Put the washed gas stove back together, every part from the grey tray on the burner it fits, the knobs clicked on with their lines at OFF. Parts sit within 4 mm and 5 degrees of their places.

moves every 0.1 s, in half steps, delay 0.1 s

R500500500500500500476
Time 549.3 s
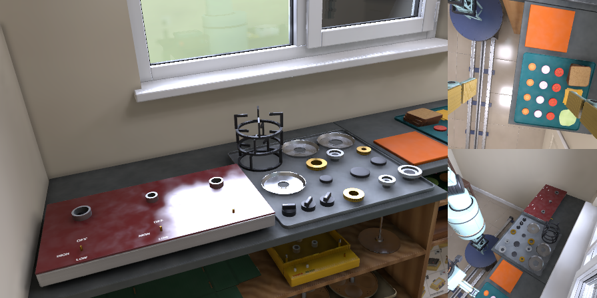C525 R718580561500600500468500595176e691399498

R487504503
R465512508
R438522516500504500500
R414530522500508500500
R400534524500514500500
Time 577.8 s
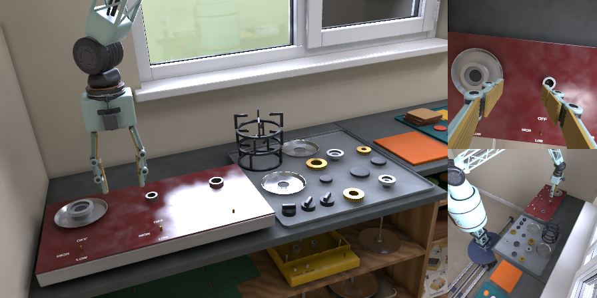C525 R428626479497600500596502527083e498451454

R614506527501508494500
R612508529499508493500
R612506531501508494500
R612506534499508496500
R610506535499508496500
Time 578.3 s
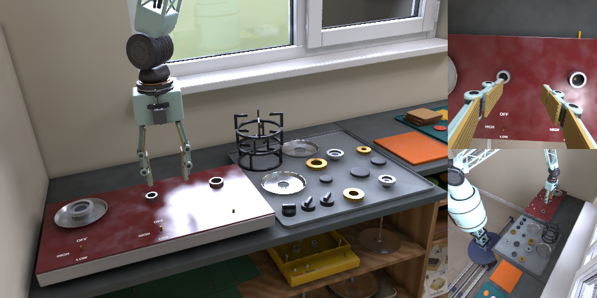C525 R457628486498600501598502520082e507439463

R610508538499508496500
R610508538499508496500
R610506541499508496500
R607504544499508496500
R605506545501508494500
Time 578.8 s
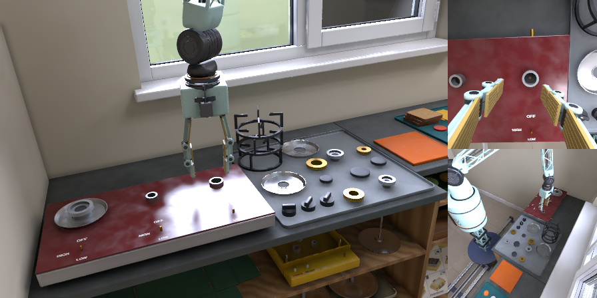C525 R485629496498600500599502513083e517433476

R605506548501508494500
R603508549500508497500
R603508552500508497500
R602506553500508497500
R600504554500508497500
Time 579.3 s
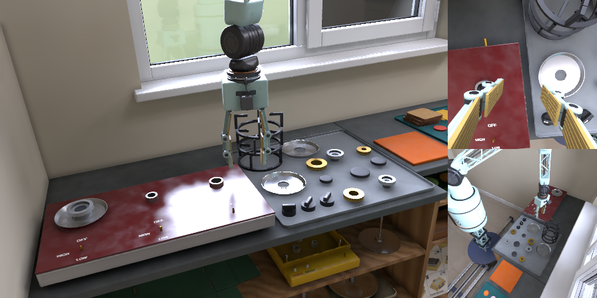C525 R512631509499600500600501506082e530431492

R600504557500508497500
R600506560500508497500
R598506561500508497500
R598506561499508498500
R597506560499508498500
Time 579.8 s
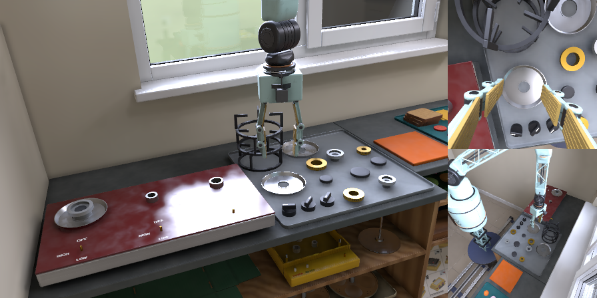C525 R540632526499600500600501498083e550430514

R597510563499506498500
R595516561
R591528559500502500500
R582538551500502500500
R555546538
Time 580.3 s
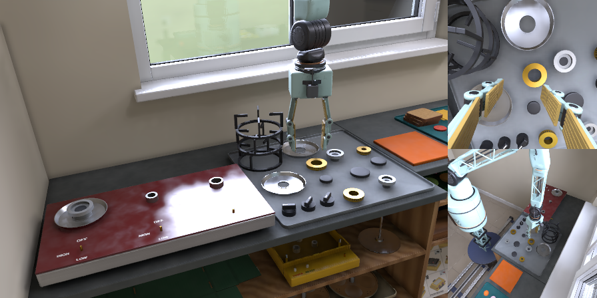C525 R562636539500600500600500495083e566433527

R528542524
R506526510
hold
hold
hold
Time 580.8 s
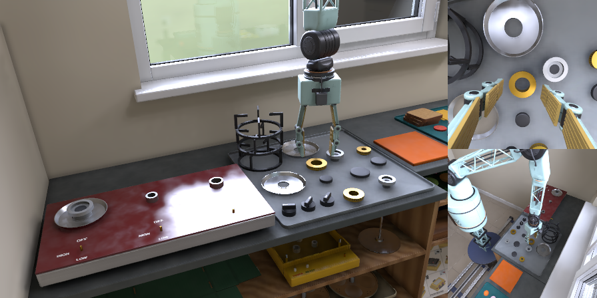C525 R567643543500600500600500495083e572441535

hold
hold
R501522502
R501544502
R500552500
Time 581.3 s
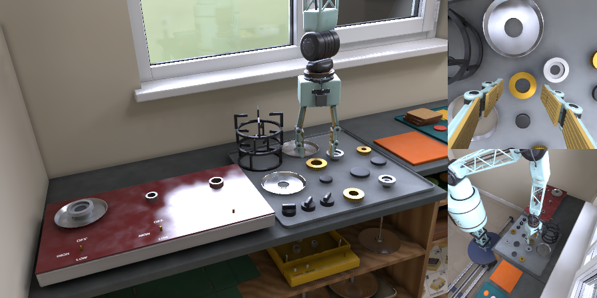C525 R568646543500600500600500495082e571442536

R500540500500500500477
R500524500
R500514500
R500504500
hold
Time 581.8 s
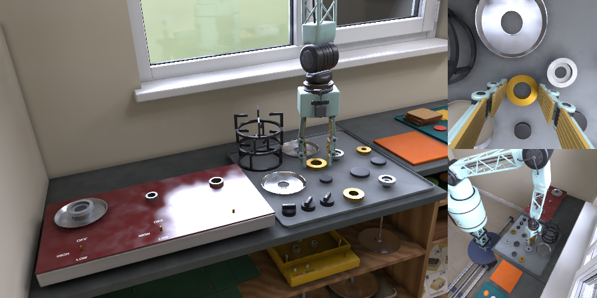C525 R567653543500600499600500495066e570451539

hold
hold
hold
R492482494
R481460487
R456442472
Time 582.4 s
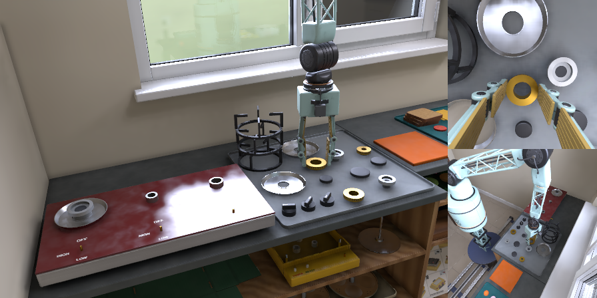C525 R566651543500600500600500495066e570450539

R431440458500498500500
R414450447
R409458443500496500500
R407468445500494500500
R404472442500494500500
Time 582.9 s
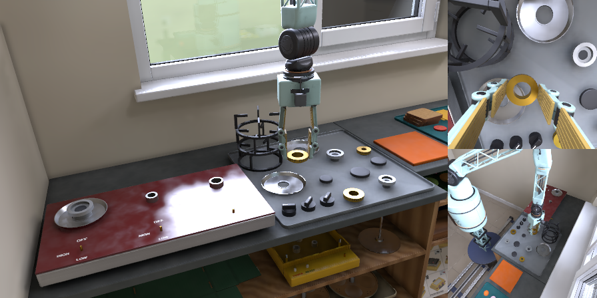C525 R548638531500600501600500497066e556437523

R404474442500492500500
R403474443500492500500
R400474443500492500500
R400474443500492500500
R401476444498492501500
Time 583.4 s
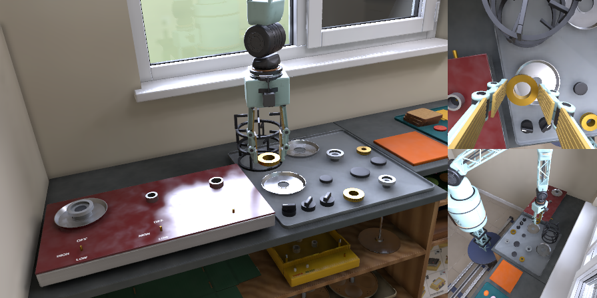C525 R520631514501600501600499504066e536431500

R400478446498492501500
R398480447500492503500
R397480448500492503500
R397482451498492504500
R393484453497492503500
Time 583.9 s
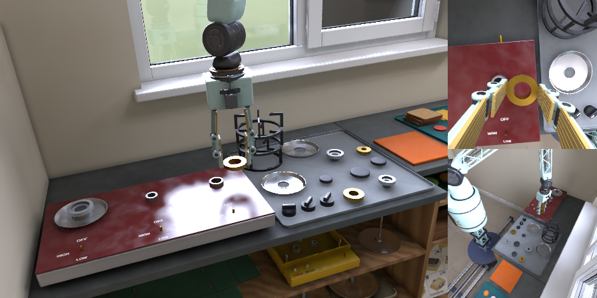C525 R497626502501600501599499510066e525429484

R393486456497492503500
R394486458500492503500
R394488461500492503500
R393490462500492503500
R390492465498492504500
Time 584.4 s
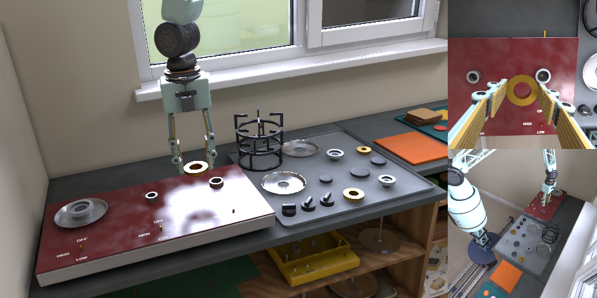C525 R470623491502600500598498517066e515431469

R391494466499492506500
R388494469499492506500
R388494471499492506500
R389496473500492503500
R387498474501492504500
